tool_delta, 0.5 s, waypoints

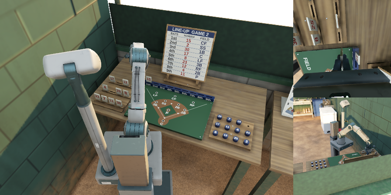R -119 1031 1256, 0 100 0, 41 0 91, 5. Base. Camera 1990, -4 71 70, 100 5 0

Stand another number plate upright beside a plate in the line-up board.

R400555529500501501495 B500500500
